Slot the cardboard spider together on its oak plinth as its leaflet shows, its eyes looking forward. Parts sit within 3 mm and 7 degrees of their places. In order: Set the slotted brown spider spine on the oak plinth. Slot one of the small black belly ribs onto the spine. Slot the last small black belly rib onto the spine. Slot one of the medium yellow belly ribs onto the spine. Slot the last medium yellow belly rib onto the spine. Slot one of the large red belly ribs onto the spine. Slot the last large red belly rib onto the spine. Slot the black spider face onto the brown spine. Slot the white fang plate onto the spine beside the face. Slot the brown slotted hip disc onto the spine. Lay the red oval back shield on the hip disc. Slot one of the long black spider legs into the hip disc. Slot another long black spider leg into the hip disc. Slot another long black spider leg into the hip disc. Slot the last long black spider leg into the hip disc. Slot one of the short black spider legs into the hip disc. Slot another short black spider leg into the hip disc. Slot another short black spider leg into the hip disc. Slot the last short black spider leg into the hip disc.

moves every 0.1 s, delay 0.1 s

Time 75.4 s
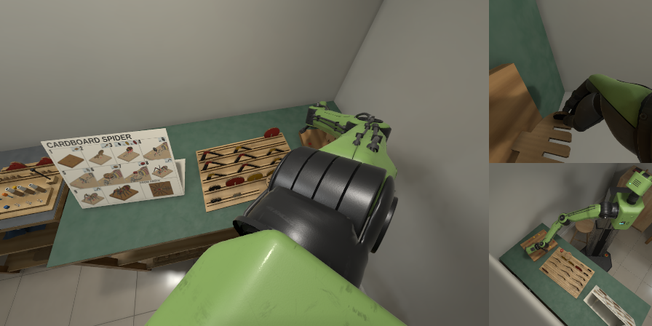C559 R598665413573567512488495599002t515537624i524553625m506554625r490543556e572592322 E448558

hold
hold
R500498499
R500495499e500495500
R500492500e500493500
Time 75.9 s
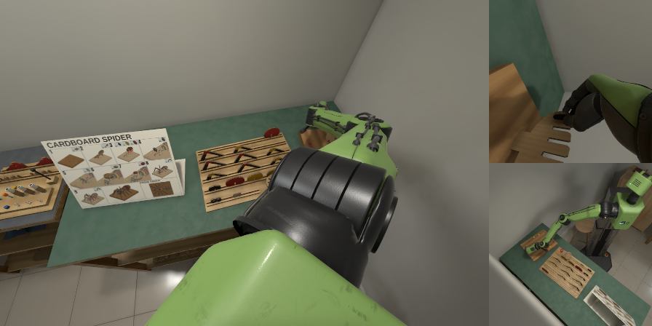C559 R598665413574567512488495599002t515537624i524553625m506554625r490543556e573592322 E448558

hold
hold
hold
R500501500
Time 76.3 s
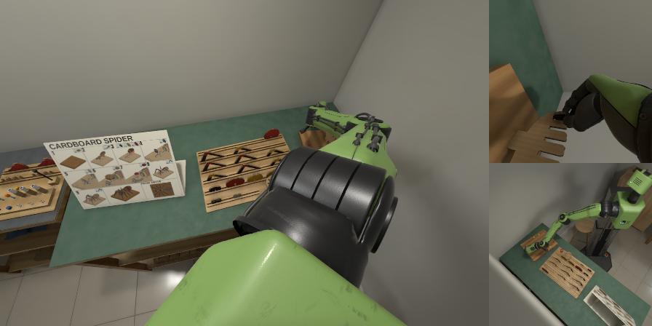C558 R598665413573567512488495599002t515537624i524553625m506554625r490543556e573592322 E448558

R500504500t502511497i499495498e500504500
R500506500e500507500
R500506500e501506500
hold
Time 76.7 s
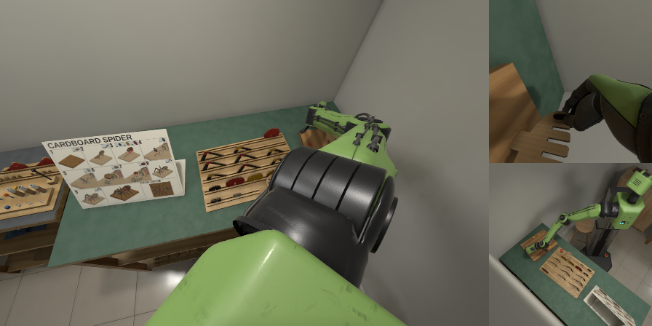C559 R598666413573567512488495599002t515537624i524554625m506554625r490543556e572592322 E448558

hold
hold
hold
hold
R500498500
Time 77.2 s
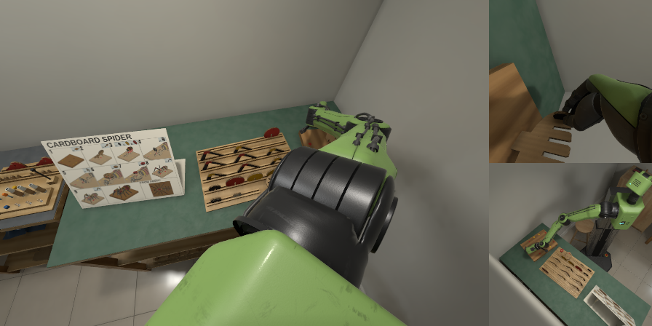C559 R598665413573567512488495599002t515537624i524554626m506554625r490543556e572592322 E448558

R500495500e500495500
R500492499e501493500
R499494499
hold
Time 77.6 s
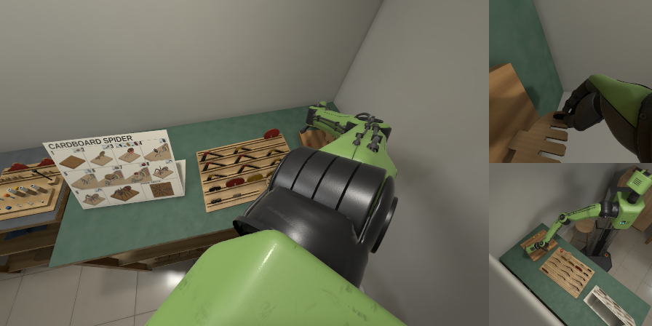C559 R598665413573567512488495599002t515537624i524554626m506554625r490543556e572592322 E448558

hold
hold
hold
R500498500500502499500
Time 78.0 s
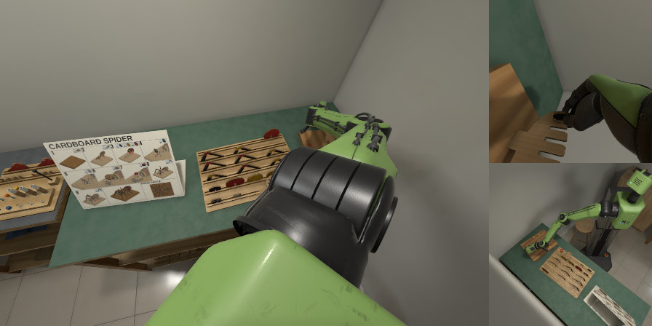C559 R598665413573567512488495599002t515537624i524554626m506554625r490543556e572592322 E448558

R500496500500503498500
R499498500
hold
hold
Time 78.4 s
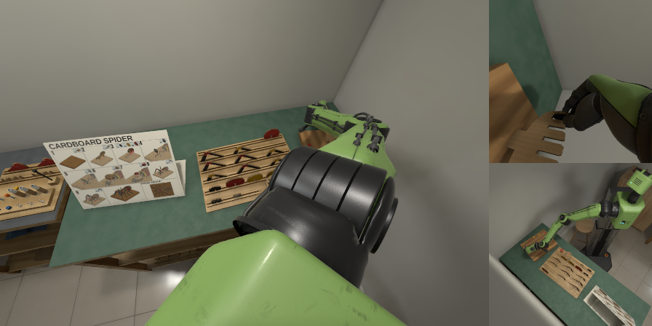C559 R598665413575566510491496599002t515537624i524554626m506554625r490543556e572592323 E448558

hold
R500501500
R500505500e500506500
R500509500e500509500
R500508500t503511496i498493497m499496498
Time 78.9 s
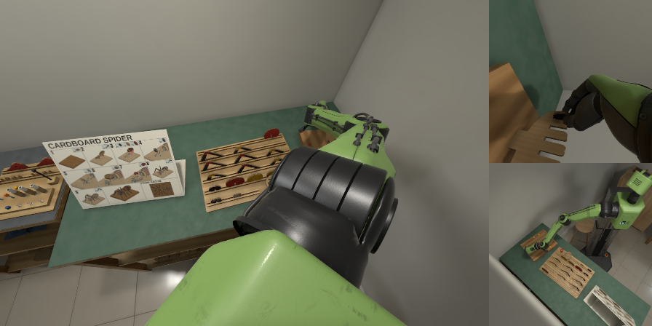C558 R598665413575566510491496599002t515537624i524554626m506554625r490543556e572592323 E448558

hold
hold
hold
hold
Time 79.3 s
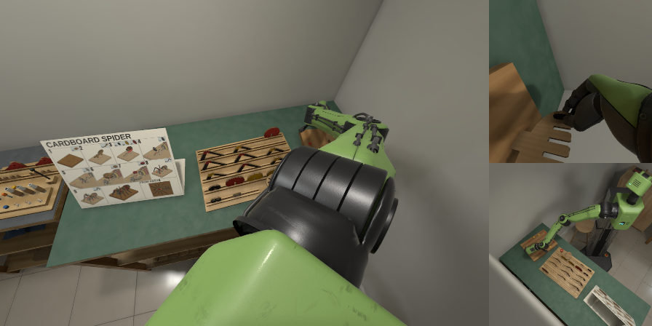C559 R598665413575566510491496599001t515538624i524554625m506555625r490543556e571593323 E448558

hold
hold
R500505500e501505500
R500511499e500512500
R500513500e500514500
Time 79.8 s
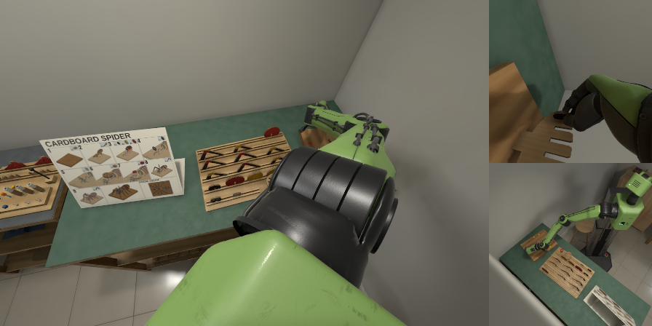C558 R598665413575566510491496599002t515538624i524554625m506555625r490543556e572592323 E448558

R500509500e499509500
R500506499
hold
hold
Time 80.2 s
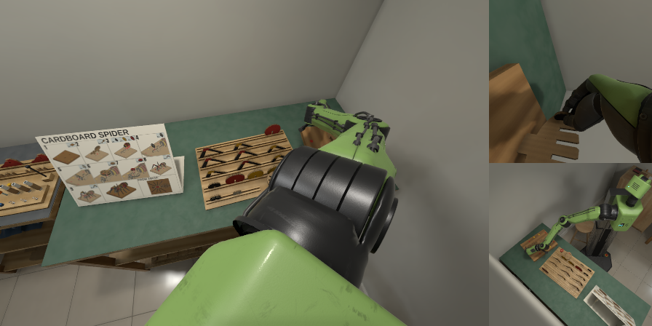C558 R598663414575565510490495599001t515538624i524554625m505555625r490543556e572592324 E448558

Rt501505499i499496499m500498500
Rt500499500i500500501m500499500
Rt500498500i500501500m500501500
Rt501497500i500503500m500503500
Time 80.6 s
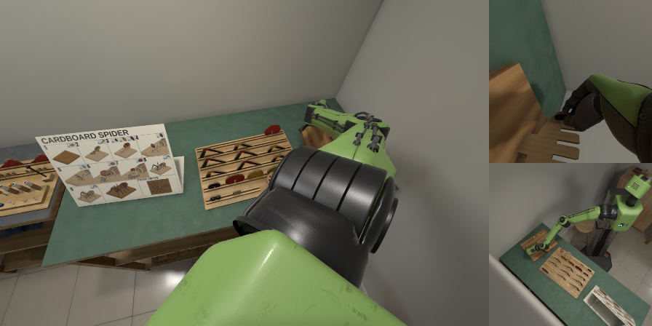C558 R598664414575565510490495599003t514537624i524555626m505556625r490543556e572592323 E448558

Rt501497500i500504499m500504500
Rt501494500i500509499m500508500r500499502
Rr500498506
Rr500497507
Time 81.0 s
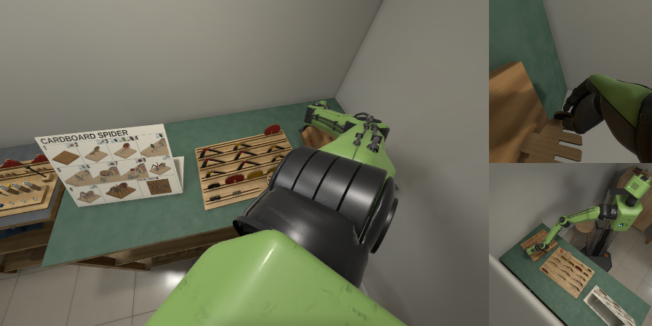C559 R598665413575566510491496599014t515532624i524561625m505562625r490542557e572592323 E448558

Rm501501500r500498506
Rr500500504
Rr500500503
hold
